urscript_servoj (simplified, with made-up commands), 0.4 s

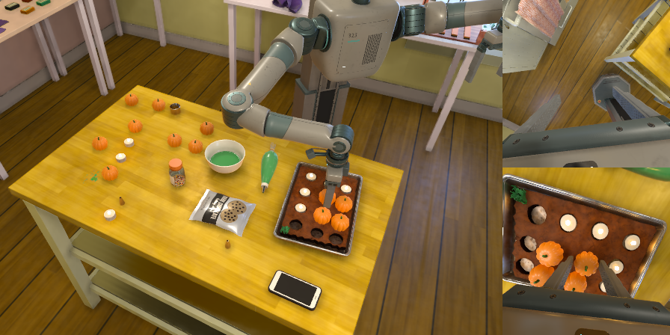R joints 73 54 -80 109 -101 90 -6, 565 -314 39, 1 0 -100, -87 49 -1, 64. L joints 115 63 -84 125 116 -106 67, 429 325 323, 0 0 -100, 0 -100 0, 128. Torso joints 779. Base. Camera 1334 -868 1075, -67 24 -71, 32 95 2
right: servoj([1.2812, 0.9449, -1.3938, 1.9074, -1.7575, 1.5666, -0.1072])
right: rq_move(127)
left: servoj([2.0117, 1.1001, -1.4693, 2.1869, 2.0319, -1.8461, 1.1621])
left: rq_move(0)
set_torso([0.779])
set_base([0.000, 0.000, 0.0000])

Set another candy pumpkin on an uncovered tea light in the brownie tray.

right: servoj([1.3479, 1.0092, -1.3526, 1.9420, -1.6784, 1.6356, -0.2065])
right: rq_move(115)
left: servoj([2.0124, 1.1000, -1.4690, 2.1880, 2.0326, -1.8461, 1.1635])
set_base([0.000, 0.000, 0.0003])
